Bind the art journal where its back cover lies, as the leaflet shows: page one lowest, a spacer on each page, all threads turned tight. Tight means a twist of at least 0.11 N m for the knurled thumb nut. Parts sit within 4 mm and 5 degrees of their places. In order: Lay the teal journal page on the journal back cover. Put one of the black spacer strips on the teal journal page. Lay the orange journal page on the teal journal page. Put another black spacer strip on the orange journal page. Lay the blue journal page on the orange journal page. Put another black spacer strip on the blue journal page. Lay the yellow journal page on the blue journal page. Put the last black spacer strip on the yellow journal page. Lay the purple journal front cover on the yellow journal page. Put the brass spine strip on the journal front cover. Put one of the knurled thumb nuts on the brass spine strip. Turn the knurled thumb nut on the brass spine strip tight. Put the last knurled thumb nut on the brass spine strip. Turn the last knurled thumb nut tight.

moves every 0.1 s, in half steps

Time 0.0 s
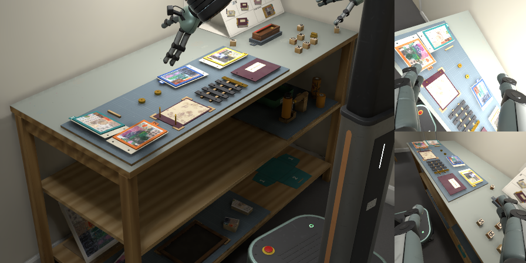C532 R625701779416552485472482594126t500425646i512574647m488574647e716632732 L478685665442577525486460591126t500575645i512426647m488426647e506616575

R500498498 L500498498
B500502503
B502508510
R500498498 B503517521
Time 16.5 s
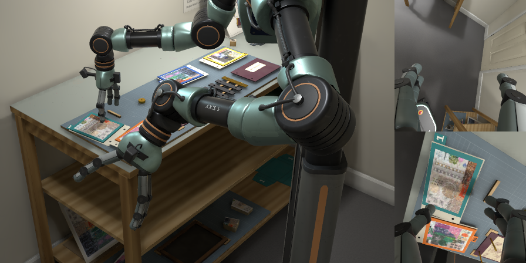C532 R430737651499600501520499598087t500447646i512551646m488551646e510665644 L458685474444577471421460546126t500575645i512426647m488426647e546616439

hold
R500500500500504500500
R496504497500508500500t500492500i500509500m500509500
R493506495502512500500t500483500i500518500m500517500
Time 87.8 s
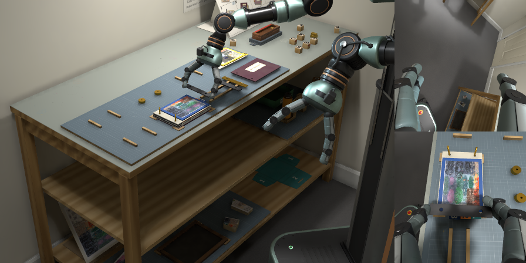C532 R500737686465584458419495559098t500439646i512546648m488562646e599668721 L558685528451577460413460530126t500575645i512426647m488426647e652616511

R422498405
R424496407
R433498416
R443498430
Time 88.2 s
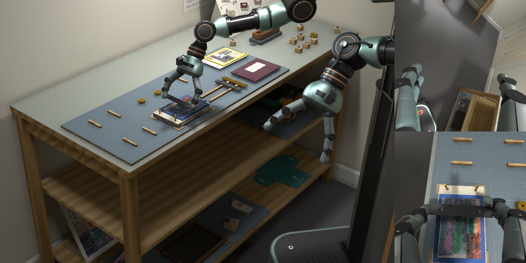C532 R484738668465584458419495559098t500439646i512546648m488562646e583667704 L558685528451577460413460530126t500575645i512426647m488426647e652616511

R464500457
R481500477
R495500493
hold
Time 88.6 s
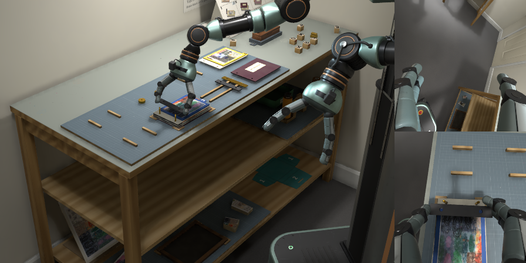C532 R480738663465584458419495559098t500439646i512546648m488562646e576665698 L558685528451577460413460530126t500575645i512426647m488426647e652616511

hold
hold
R495500495500498500500
R489502488
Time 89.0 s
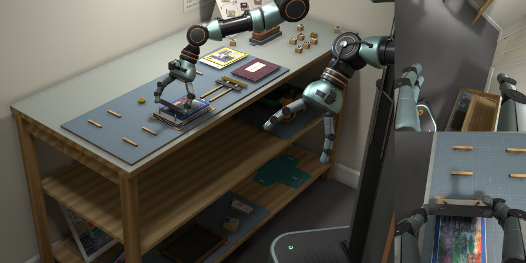C532 R480738662465584458419495558098t500439646i512546648m488562646e576665698 L559685528451577460413460530126t500575645i512426647m488426647e652616511

R486502484500498500500t500510501m500482502
R490504486500498500500
R493502491
R500504498
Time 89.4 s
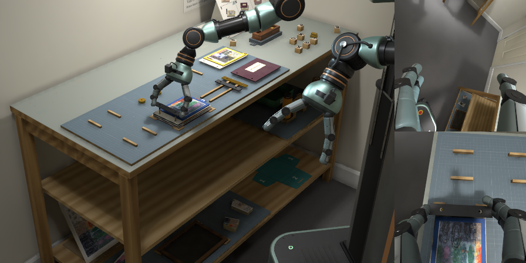C532 R477739659466584458418495557098t500439646i512546648m488561646e572663696 L558685528451577460413460530126t500575645i512426647m488426647e652616511

R502506502
R501506504
R500506502
R502508502
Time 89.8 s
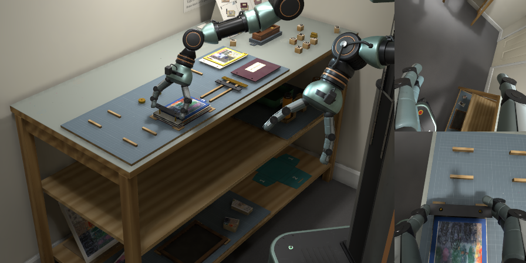C532 R477741659465584458418495557098t500439646i512546648m488561646e571663696 L559685528451577460413460530126t500575645i512426647m488426647e652616511

R502512500
R502518502
R502520502
R504520503
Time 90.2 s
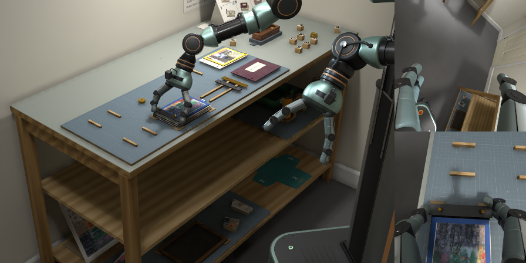C532 R477745659466584458418495557098t500439646i512546648m488561646e569662695 L558685528451577460413460530126t500575645i512426647m488426647e652616511

R502512502
hold
R502498502
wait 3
Rt500505501m500491502
Rt500500501m500500501
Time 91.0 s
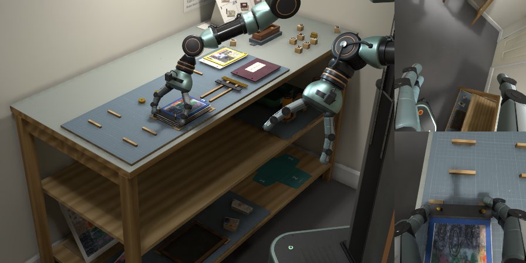C532 R477746659465584458418495557098t500439646i512546648m488562646e568661695 L558685528451577460413460530126t500575645i512426647m488426647e652616511

Rt500498500i500502500m500501500
Rt500497500i500503500m500502500
Rt500497499i500505500m500503499
Rt500493499i500513500m500507500
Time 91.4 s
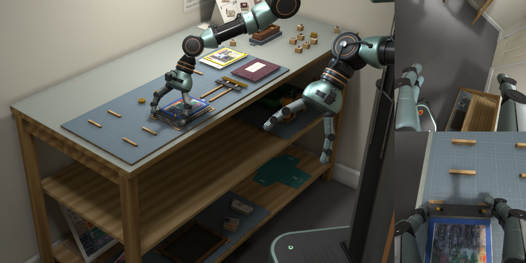C532 R477746659465584458418495557105t500435646i512550648m488564646e568661695 L558685528451577460413460530126t500575645i512426647m488426647e652616511

Rt500489499i500519500m500511500
Rt500492500i500518500m500508501
Ri500513499m500502501
hold
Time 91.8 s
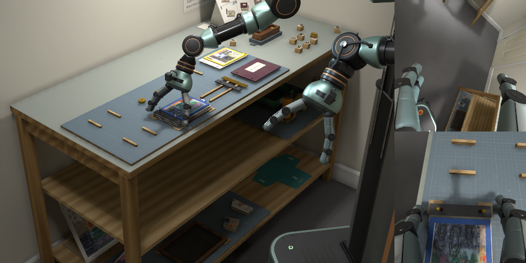C532 R477746659465584458418495557126t500426646i512570648m488573647e568661695 L558685528451577460413460530126t500575645i512426647m488426647e652616511

Rt500501500i500503499m500498500
hold
R502496502
R502492502
R503478506502496502500
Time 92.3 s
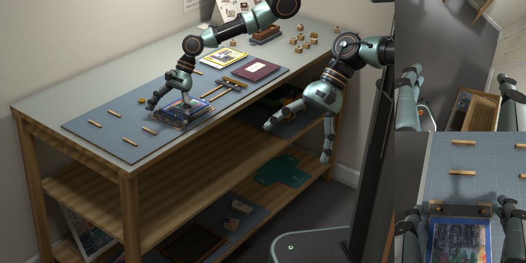C532 R477745660465584458418495557126t500427646i512572647m488572647e568661695 L558685528451577460413460530126t500575645i512426647m488426647e652616511

R508454515507492505500
R517438539520480513500
R529436567535464523500
R542452593550450531500
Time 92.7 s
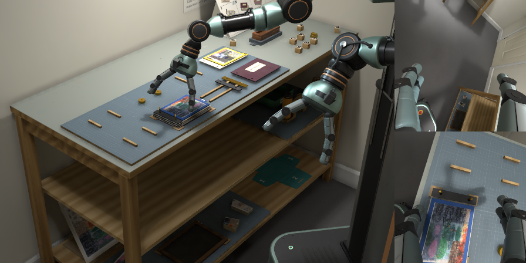C532 R481734669462587467411476538126t500427646i512572647m488572646e578666699 L558685528451577460413460530126t500575645i512426647m488426647e652616511

R548474609562440535500
R551494616568436534500
R550500620570434532500
R552500622571432526500
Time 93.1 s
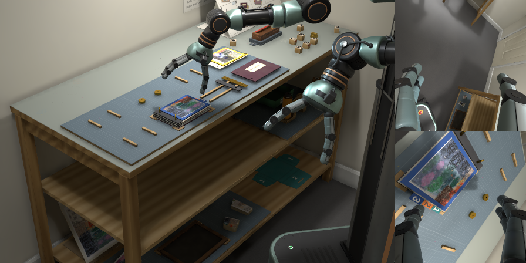C532 R491732693452587490415451479126t500427646i512572647m488572646e595670709 L559685528451577460413460530126t500575645i512426647m488426647e652616511

R550500620572434520500
R550500620571434512500
R550500620568434503500
R548498620564432493500
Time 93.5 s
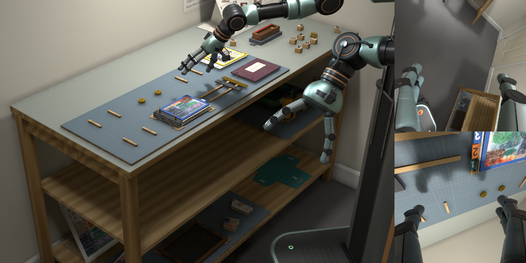C532 R502732718447585508442472423126t500427646i512572647m488572646e608668724 L559685528451577460413460530126t500575645i512426647m488426647e652616511

R550500622561430484500
R546500619554430477500
R548498624546428470500
R548498624537426463500
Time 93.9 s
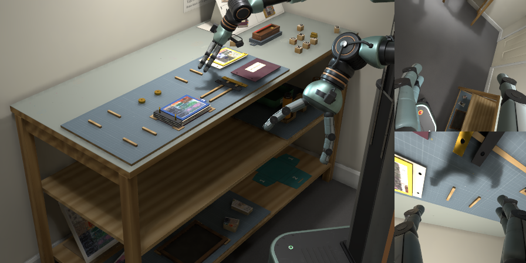C532 R512732742457589515487510401126t500427646i512572647m488572646e612658744 L559685528451577460413460530126t500575645i512426647m488426647e652616511

R549498626530422456500
R544498619519424452500
R539498610508428455500
R536502604502430456500
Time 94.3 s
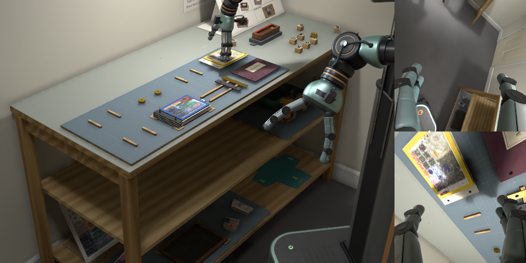C532 R521732766481598509543516411126t500427645i512572647m488572646e606643761 L559685528451577460413460530126t500575645i512426647m488426647e652616511

R534516593495434461500
R530528579490442466500
R521528553491460477500
R513520526496478487500
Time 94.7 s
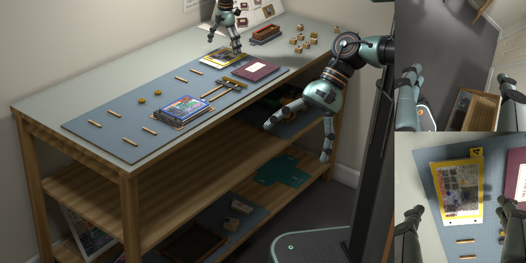C532 R527738780500600499572499431126t500427645i512572647m488572646e596643760 L558685528451577460413460530126t500575645i512426647m488426647e652616511

R509510509499490496500
hold
hold
hold
